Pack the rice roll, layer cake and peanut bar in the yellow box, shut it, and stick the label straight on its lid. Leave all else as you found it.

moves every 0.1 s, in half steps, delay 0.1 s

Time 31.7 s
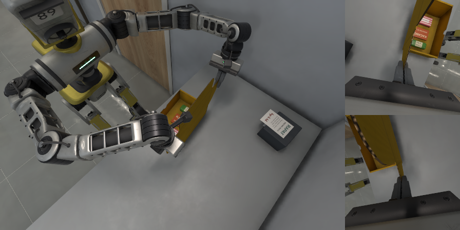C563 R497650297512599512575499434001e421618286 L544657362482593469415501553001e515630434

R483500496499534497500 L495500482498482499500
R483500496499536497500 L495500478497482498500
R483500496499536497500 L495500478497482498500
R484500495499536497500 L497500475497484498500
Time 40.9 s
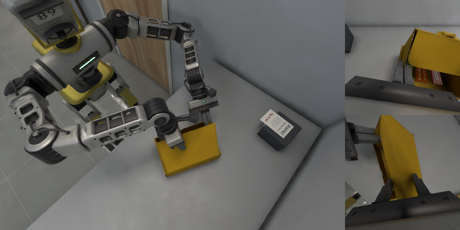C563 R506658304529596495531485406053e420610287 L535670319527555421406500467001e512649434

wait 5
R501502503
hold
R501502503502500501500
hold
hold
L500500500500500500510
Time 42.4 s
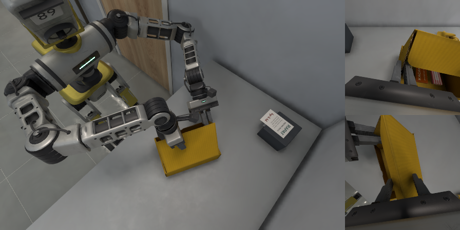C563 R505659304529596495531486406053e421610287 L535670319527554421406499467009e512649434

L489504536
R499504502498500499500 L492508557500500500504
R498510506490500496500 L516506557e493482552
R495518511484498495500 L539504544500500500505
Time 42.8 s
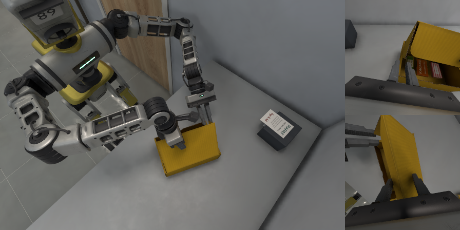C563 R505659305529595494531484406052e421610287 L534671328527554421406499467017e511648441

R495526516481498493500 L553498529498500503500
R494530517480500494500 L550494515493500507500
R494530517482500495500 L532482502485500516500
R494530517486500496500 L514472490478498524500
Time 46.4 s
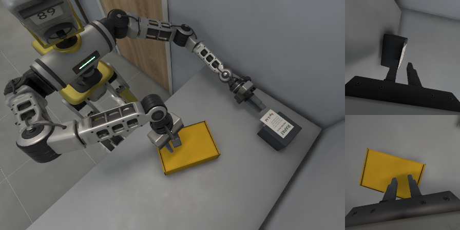C563 R500660298523595477428500431029e419606287 L595675343566516426511401488025e510652435

R497492486497526501500
R498494489497518501500
hold
hold
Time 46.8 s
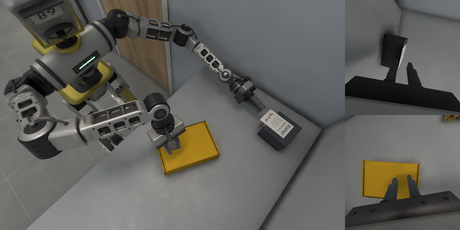C563 R499658295519594471417500445026e420604289 L595675343566516426511401488025e510652435

hold
L515504481500500500497
L529506466500500500495
L531510463
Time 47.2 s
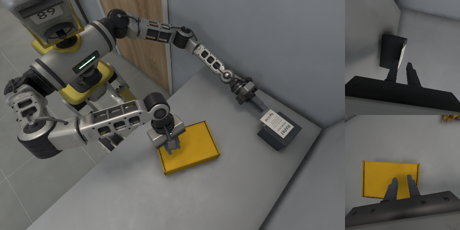C563 R499658295519594471417500445026e420604289 L597676341566516426510401488020e510654433

L526508474
L512506484
hold
hold
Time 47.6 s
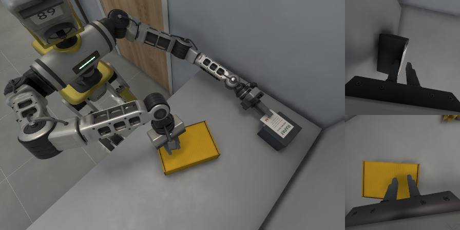C563 R499658295519594471417500444026e420604289 L601677336566516426511401488020e508658420

L502500501500500500480
hold
hold
hold
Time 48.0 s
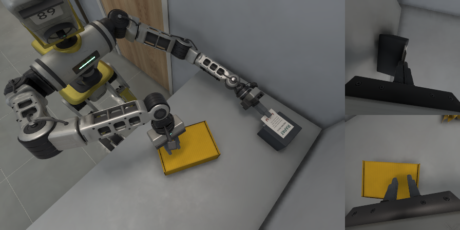C563 R499658295519594471417500444026e420604289 L602677336566516426510401488000e508658419

L500494500
L497472501
L496450502
L492438505
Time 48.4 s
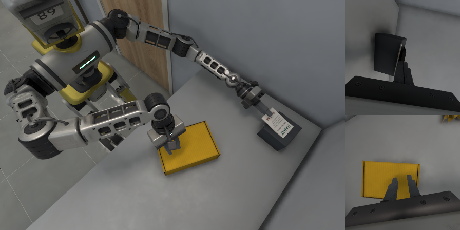C563 R499658295519594471417500444026e420604289 L601673336566516426510401488000e510656421

L488434507
L478436505500502500500
L445454493502508501500
L411474479503512502500
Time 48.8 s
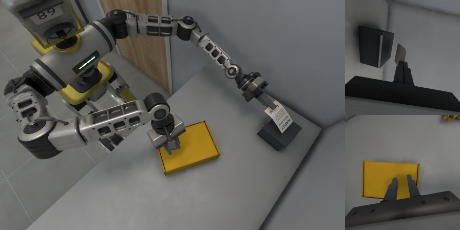C563 R499658295519594471417500444026e420604289 L597659336565515426510401489000e514638429

L397492472505514503500
L392502469506514502500
L388506467504516500500
L389504465504516500500
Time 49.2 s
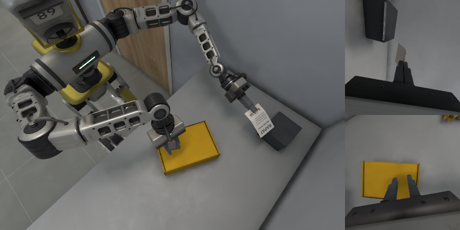C563 R499658295519594471417500444026e420604289 L575657331557518420510402485000e514623435

L389502465503516502500
L388500464503516502500
L388500464503516502500
L389502465503516502500
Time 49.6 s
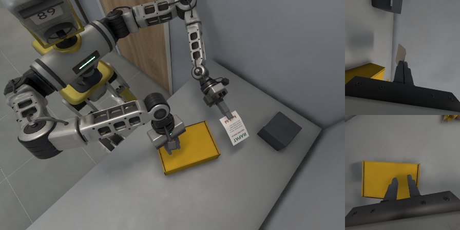C563 R499658295519594471417500444026e420604289 L550657324548521415510402481000e514617436

L391502466503516502500
L391500466504516500500e499478468
L391500466504516500500e498476463
L396502469503514502500e499484461
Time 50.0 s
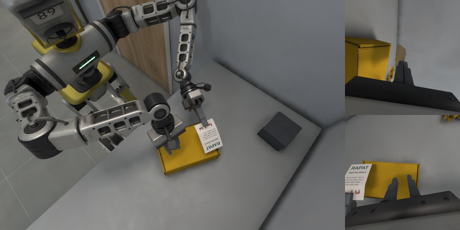C563 R499658295519594471417500444026e420604289 L526657316537524410508403477000e513613431

L416510475502512501500e499492464
L440518483502510501500
L468524491
L488522497
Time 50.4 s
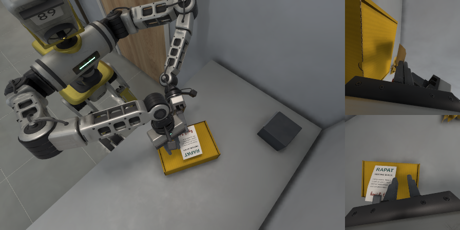C563 R499658295519594471417500444026e420605289 L510660312530526408507403475000e513611423

hold
L500504500
hold
hold
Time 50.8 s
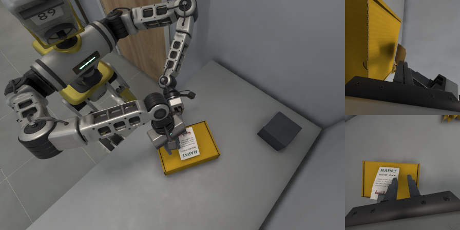C563 R499658295519594471417500444026e420605289 L509662312529526408508403475000e513613422

R519510500500504500500 L500516500
R542520498500506500500 L499534502
R562530499500508500500 L500540507
R568538498500508500500 L498536511
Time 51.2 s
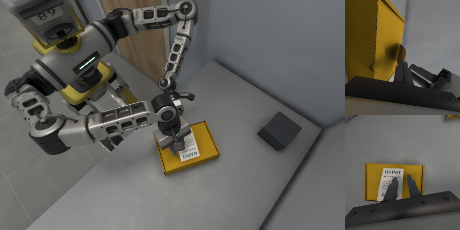C563 R505661295518594471415500447026e424607292 L509667312529526408508403475000e514616422

R552548497500506500500 L496532510
R530556498 L497526508
R513550499499502497500 L500514504
R503538499
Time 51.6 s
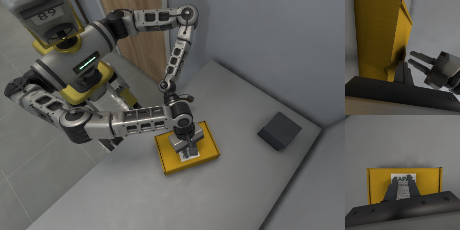C563 R515672294516594470413499450026e434616302 L509673314529526408508403475000e515622422

R500526500
R500520500 L498500499500500500510
R500512500 L500500500500500500508
hold
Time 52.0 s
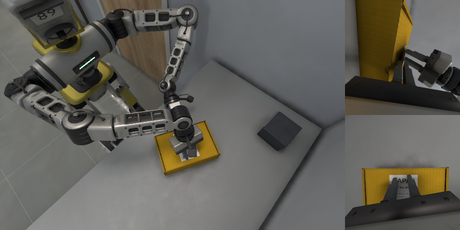C563 R515676294517594470413500451026e434618302 L508673314529526408507403475008e515622422

hold
L499500502
L495494516
R499508502 L495488535500500500505e501500543
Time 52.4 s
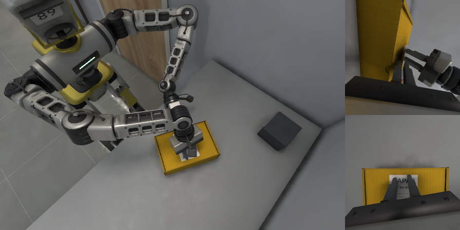C563 R515676294517594470413500451026e434619302 L508673315529526408507403475006e515622423

R496496514 L513478551e496500569
R491486530 L536468556e491488585
R488488537 L558462554e485484587
R488500537 L575462550500500500512e481484582
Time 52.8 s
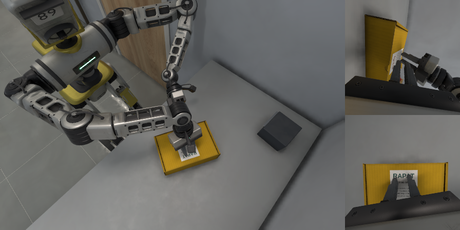C563 R514675299517594470413500451026e434617302 L513667326529526408508403475011e514621436

R490516527 L585466542e480490568
R496520514 L584466535500500500518e483494553
R498514503 L570474528e487500535
R500508504 L552482519e491500525
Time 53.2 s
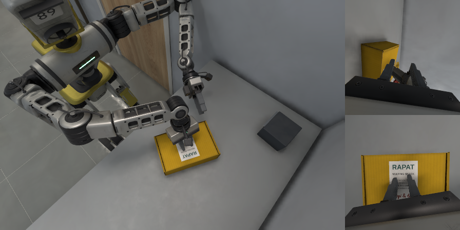C563 R512677303517594470413500451026e434616301 L531660334529526408507403475041e510619451

R495496516 L529494511e495498511
R491486530 L510498504e499502502
R488488537
R487502539
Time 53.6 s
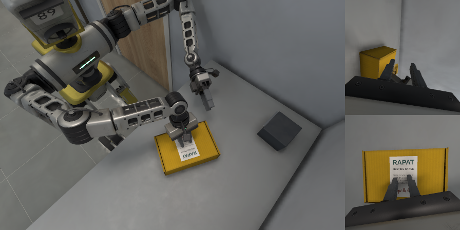C563 R511675307517594470413500451026e433615301 L536658336529526408508403475041e509619454

R492516528
R497518512
R500514504
R499506502502500501503
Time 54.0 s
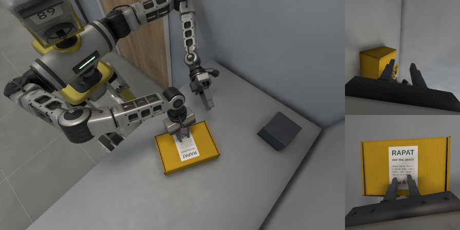C563 R509677312517594470413500451026e434615302 L536658336529526408508403475041e509619454

R499490502
R496466502500500500508
R482440503
R465430503500500500510e473448483
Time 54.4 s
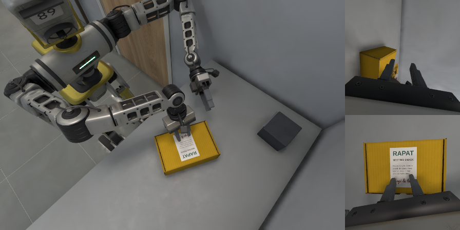C563 R508672313517594470413500451036e433613302 L536659336529526408508403475041e509619454

R447436504
R432448506499500502510
R426454508
R429456507502500501504
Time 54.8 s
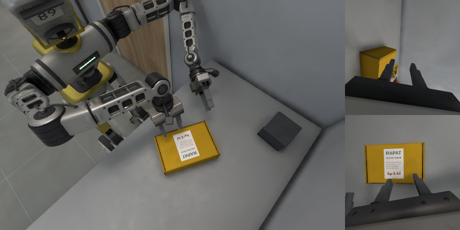C563 R496659314517594469413500451056e425602296 L536658336529526408508403475041e509620454

R444466507
R460476503
R479488503
hold
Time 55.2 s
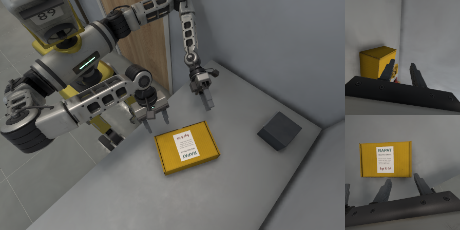C563 R485652315517594470413500451060e417596291 L536658336529526408508403475041e509620454

hold
hold
hold
hold
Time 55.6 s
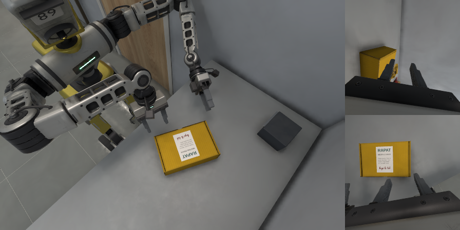C563 R485652315517594470413500451060e417596290 L536658336529526408508403475041e509619454

hold
hold
hold
hold
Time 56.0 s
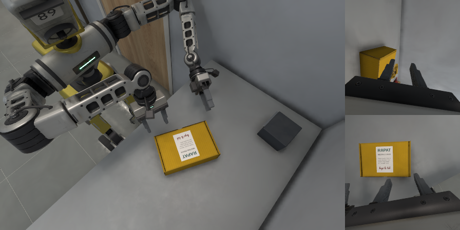C563 R485652315517594470413500451060e417596290 L536658336529526408508403475041e509619454

done
